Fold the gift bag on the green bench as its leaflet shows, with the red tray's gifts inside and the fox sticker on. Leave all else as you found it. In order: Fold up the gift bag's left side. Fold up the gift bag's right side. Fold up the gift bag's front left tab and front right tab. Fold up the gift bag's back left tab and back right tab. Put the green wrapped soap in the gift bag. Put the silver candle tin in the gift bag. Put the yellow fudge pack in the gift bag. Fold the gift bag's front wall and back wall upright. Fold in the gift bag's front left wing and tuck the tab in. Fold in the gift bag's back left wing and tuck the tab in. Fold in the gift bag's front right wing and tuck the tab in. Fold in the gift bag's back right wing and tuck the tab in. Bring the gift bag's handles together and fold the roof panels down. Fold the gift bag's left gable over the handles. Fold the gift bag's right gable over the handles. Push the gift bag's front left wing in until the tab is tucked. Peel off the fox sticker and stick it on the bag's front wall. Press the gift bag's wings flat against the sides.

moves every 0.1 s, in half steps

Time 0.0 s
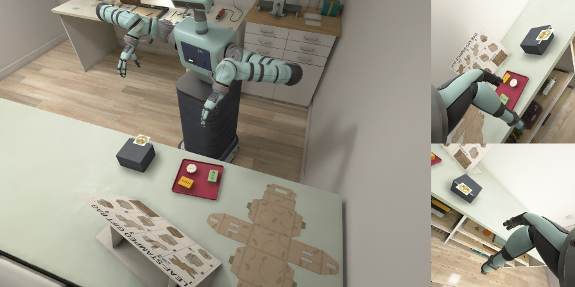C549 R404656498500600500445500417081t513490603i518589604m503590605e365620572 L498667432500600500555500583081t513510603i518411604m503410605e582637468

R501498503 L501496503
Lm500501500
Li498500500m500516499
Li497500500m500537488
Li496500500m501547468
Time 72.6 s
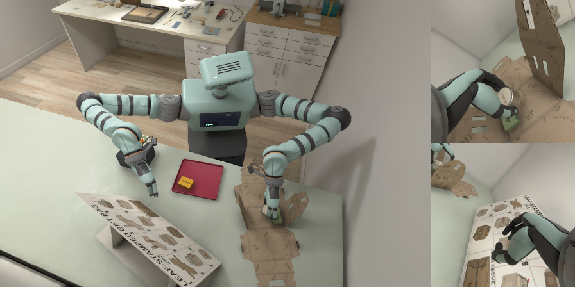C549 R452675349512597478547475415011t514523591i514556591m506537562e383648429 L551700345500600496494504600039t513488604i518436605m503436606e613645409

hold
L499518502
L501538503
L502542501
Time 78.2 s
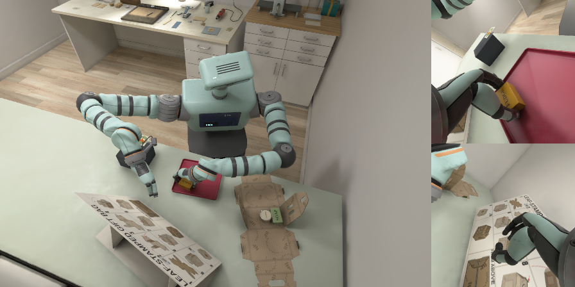C549 R452675349512597479547475415011t514523591i514556591m506537562e383648429 L474711380497600501591503460052t513494605i518430605m503430606e566670386

Lt500499500i500501500m500500499
Lt500494500i500502500m500500499
Lt500489499i500505499m500502499
L501484503t501488500i500506500
L501460503t501489499i500508499m500505499
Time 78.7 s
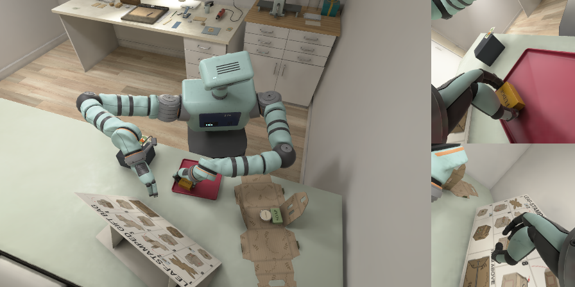C549 R452675349512597479547475415011t514523591i514556591m506537562e383648429 L474710380497600501591503460051t512493605i518430605m504429605e566670386

L512444499500490500500t501489499
L525442494500470500500
L543448491500452500500m500504500
L563456491500442500500e576434521
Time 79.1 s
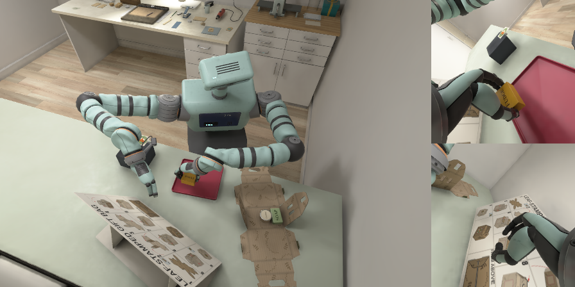C549 R452675349512597479547475415011t514523591i514556591m506537562e383648429 L479699379497600500598503480050t513493604i518431605m504430605e574660388

L578464493500436500500
L588468495502434501500
L595472494502436501500
L602474493500436500500
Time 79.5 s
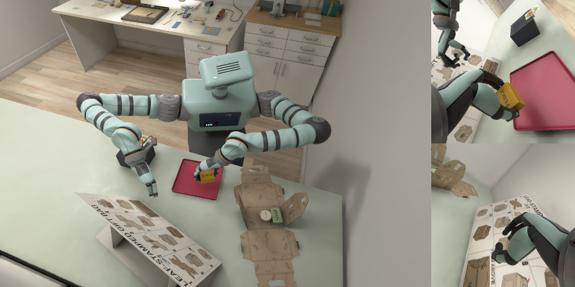C549 R452675349512597478547475415011t514523591i514556591m506537562e383648429 L498692376496600498595504529050t513493604i518431605m504430605e594644397

L605478490500436500500
L608484485501436498500
L605490477501434498500
L598494467501434498500
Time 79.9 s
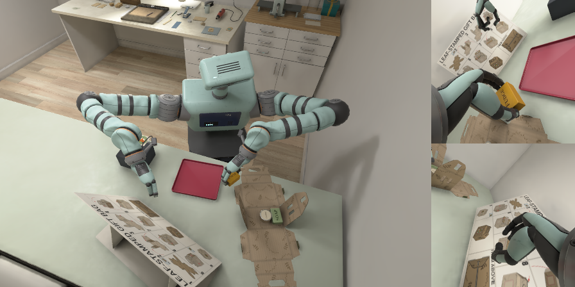C549 R452675349512597478547475415011t514523591i514556591m506537562e383648429 L521689373497600497570505572050t513493604i518431605m504430605e610637411

L588498454501434498500
L576504442501434498500
L559512428501434498500
L539518412501434498500e456492465
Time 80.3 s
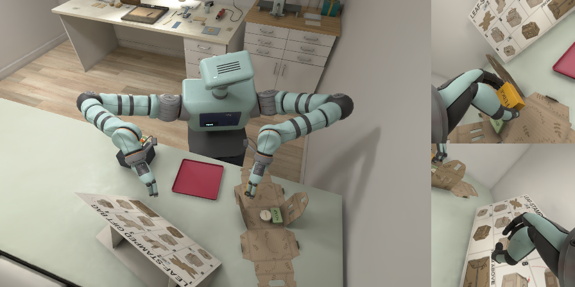C549 R452675349512597478547475415011t514523591i514556591m506537562e383648429 L538690360498600496526504596050t513493604i518431605m504430605e613635415

L520530417499444497500e444498453
L506548437499462497500e449510453
L501546463499478497500e464520462
L499522487e483514479
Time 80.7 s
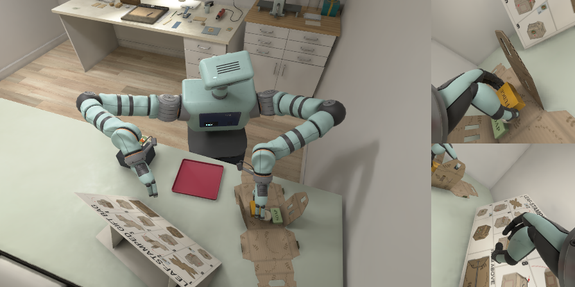C549 R452675349512597479547475415011t514523591i514556591m506537562e383648429 L540699346500600497495503600050t513493604i518431605m504430605e603636406

L501504498498498499500
hold
hold
hold
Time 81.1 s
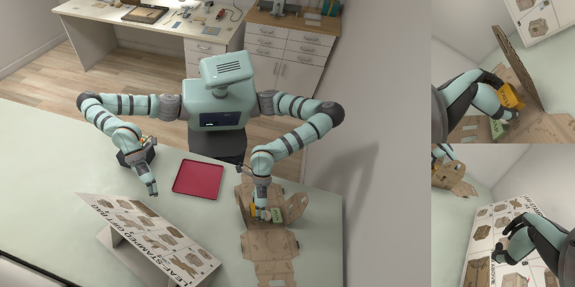C549 R452675349512597478547475415011t514523591i514556591m506537562e383647429 L540700345500600496494504600050t513493604i518431605m504430605e603637406

hold
L499498502
hold
hold
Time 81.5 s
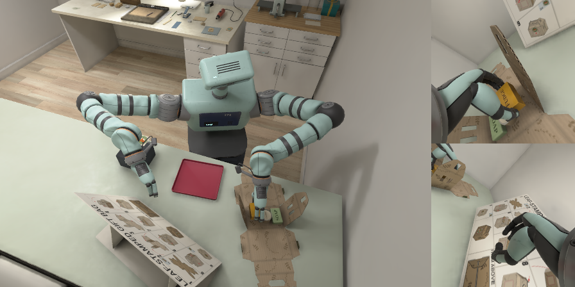C549 R452675349512597479547475415011t514523591i514556591m506537562e383647429 L540700345500600496494504600050t513493604i518431605m504430605e603637405

hold
L502518501
L502540501
L501542503
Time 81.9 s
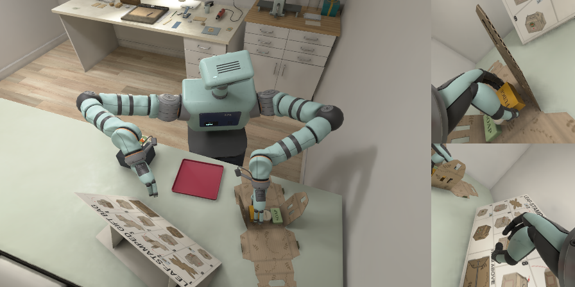C549 R452675349512597479547475415011t514523591i514556591m506537562e383647429 L540706345500600496494504600050t513493604i518431605m504430605e602639404

L501532503
L501522503
L501514503
hold
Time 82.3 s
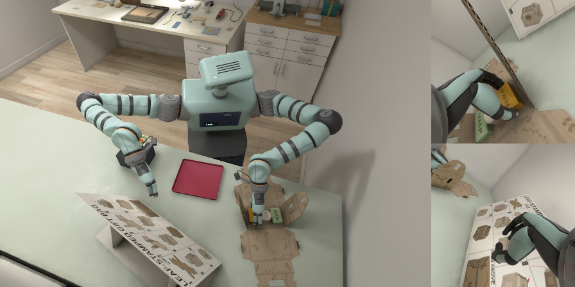C549 R452675349512597478547475415011t514523591i514556591m506537562e383647429 L540712345500600496494504600050t513493604i518431605m504430605e602642402

hold
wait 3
L503496503
hold
hold
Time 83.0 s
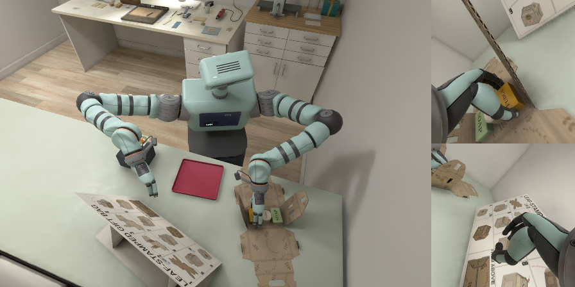C549 R452675349512597479547475415011t514523591i514556591m506537562e383647429 L540711345500600496494504600050t513493604i518431605m504430605e602642402

hold
Lt500494500i500504500m500502500
Lt500501500i500501500m500501500
Li500499500m500499500
Lt500501500i500498500m500498500
Lt500501500i500497500m500497500
Lt500502500i500497500m500497500
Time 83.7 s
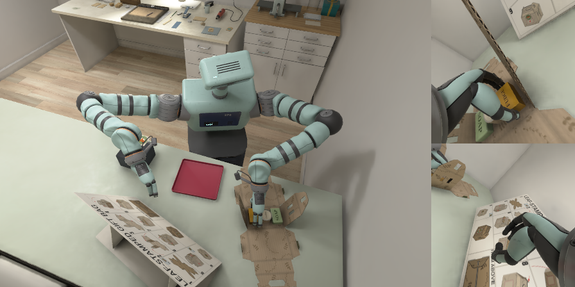C549 R452675349512597479547475415011t514523591i514556591m506537562e383647429 L540711345500600496494504600055t513496604i518428605m504427605e602642402

Lt500507500i500491500m500492500
Lt500507500i500491500m500492500
hold
hold
hold
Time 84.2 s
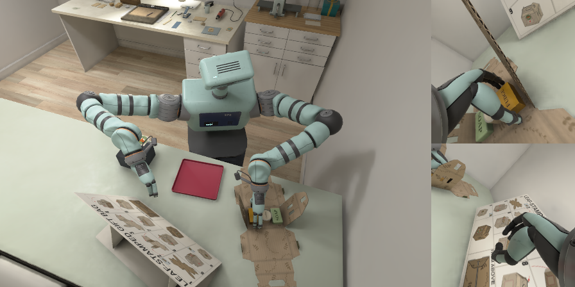C549 R452675349512597479547475415011t514523591i514556591m506537562e383647429 L540711345500600496494504600071t512503604i518419605m503419605e602642402

hold
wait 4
R503492499501502503500 L501484503
R502484495502506505500 L501462503
R500480489502510505500 L501438503
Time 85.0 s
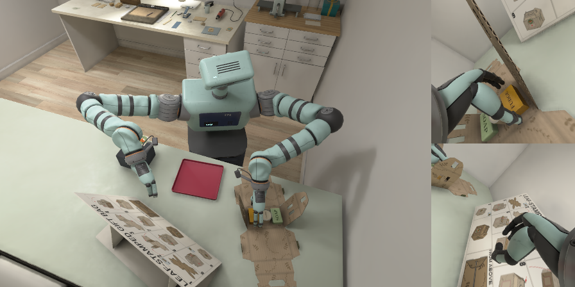C549 R452673348509597479545477414011t514523591i514556591m506537562e384647428 L540706345500600496494504600071t512503604i518419605m503419605e603640403

R501478487502510505500 L502414501
R503476488503510508500 L500398500500504500500
R502478490503510508500 L494392499500510500500
R502480490501508507500 L481404498501524498500
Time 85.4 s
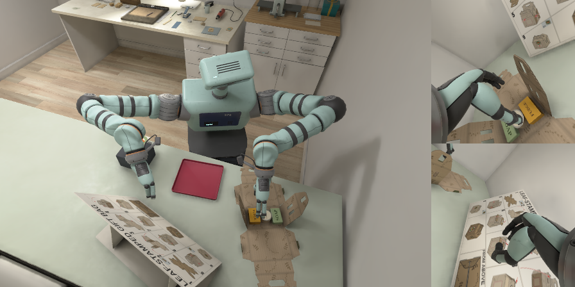C549 R452669345503598481539482410011t514523591i514556591m506537562e386645423 L539684344500600496501504600071t512503604i518419605m503419605e603632409

R501478487501508507500 L462426496500546496500
R501478487504510506500 L447440496498558495500e483502488
R503478488503510508500 L439444499498560495500
R503478488501510507500 L434442506499562493500
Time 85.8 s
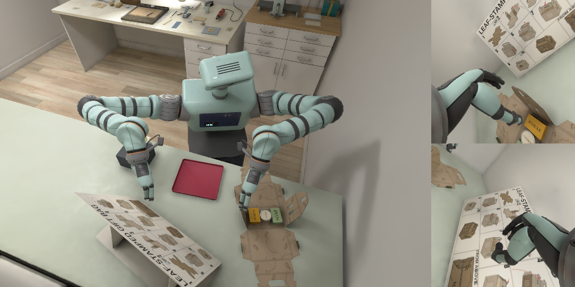C549 R452665341496599484534486407011t514523591i514556591m506537562e390643418 L527671344503600495543503590071t512503604i518419605m503419605e600631407

R500478489501510507500 L433444512499562493500
R500478489503510508500 L435446513499562493500
R503478488501510507500 L439450508499562493500
R503484493502506505500 L456464505498548495500
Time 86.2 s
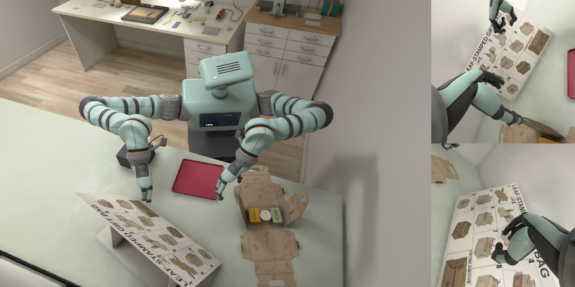C549 R452661338490599486527489404011t514523591i514556591m506537562e394640413 L513660345506600493579500561071t512503604i518419605m503419605e590633401

R501490498 L483482503498522499500
L498494504
hold
R503496503
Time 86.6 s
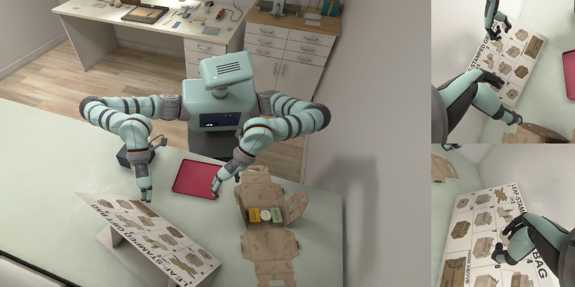C549 R452661338489599487527490404011t514523591i514556591m506537562e395640413 L511659345505600492582500557071t512503604i518419605m503419605e588634400

hold
hold
R504498500
hold
L503498503
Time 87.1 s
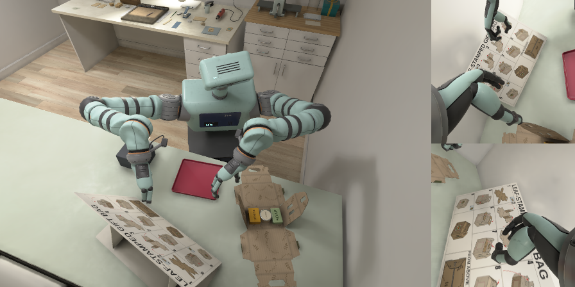C549 R452661338489599487527490404011t514523591i514556591m506537562e395640412 L511659345505600492582500557071t512503604i518419605m503419605e588634400

hold
hold
B500500501
B499500508
B497501522
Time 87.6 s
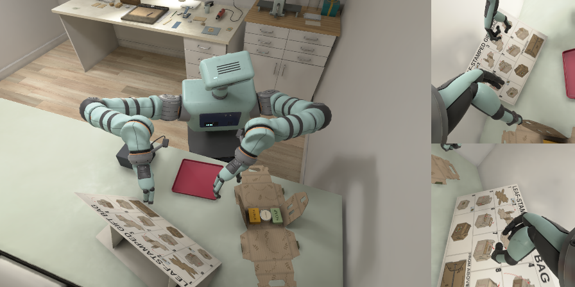C549 R454661337490599486529490405011t514523591i514556591m506537562e396640411 L514659345506600492581500559071t512503604i518419605m503419605e589634401

B495501537
B493501549
L505496504 B491501559
B490501565
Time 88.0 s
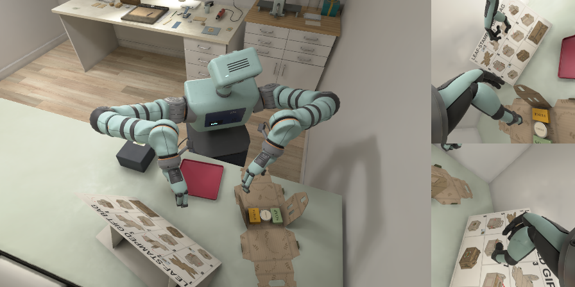C549 R480661334492599485544490411011t514523591i514556591m506537562e408640399 L537659352507600493571500571071t512503604i518419605m503419605e601634417

B490501568
B491501567
B491501563
B492501554
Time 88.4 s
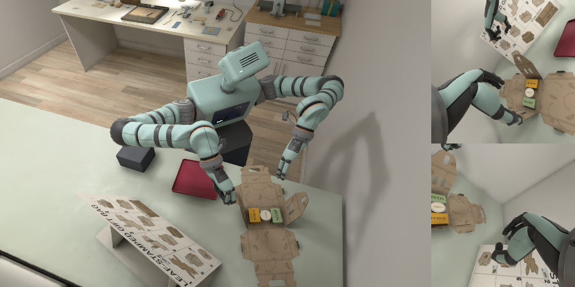C549 R512661337495599484561490421011t514523591i514556591m506537562e429640385 L564659365508600495555500584071t512503604i518419605m503419605e614634442

B494501543
B496501530
B498501514
hold
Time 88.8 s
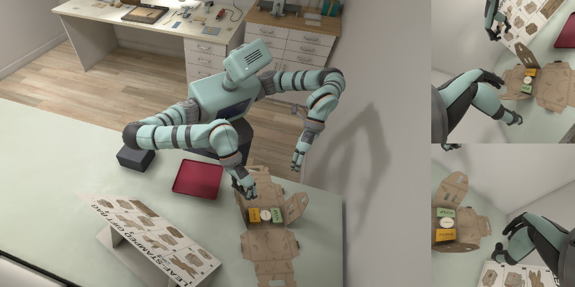C549 R523661339496598483567490426011t514523591i514556591m506537562e439640381 L573659372508600495549500587071t512503604i518419605m503419605e618634455

hold
hold
hold
hold
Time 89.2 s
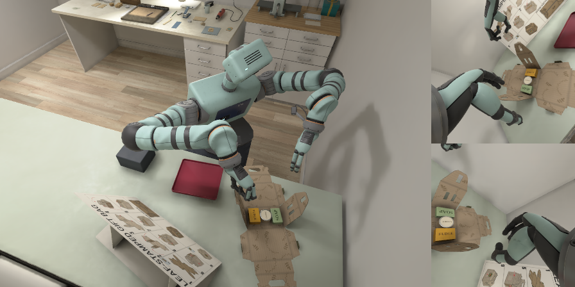C549 R523661339496599483567490426011t514523591i514556591m506537562e439640381 L573659372509600495549500587071t512503604i518419605m503419605e618634455

hold
hold
hold
Re506510492
Re507526484
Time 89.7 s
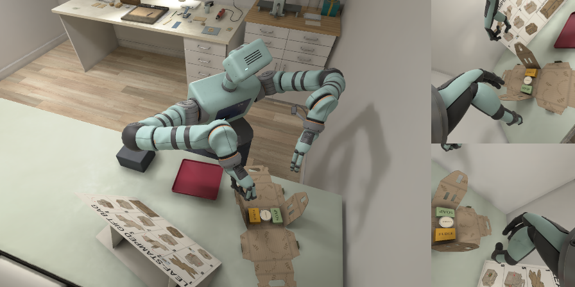C549 R523661339497599483567490426011t514523591i514556591m506537562e439640380 L573659372508600495549500587071t512503604i518419605m503419605e618634455

Re513530480
Re516532479
Re517538477
Re517542477
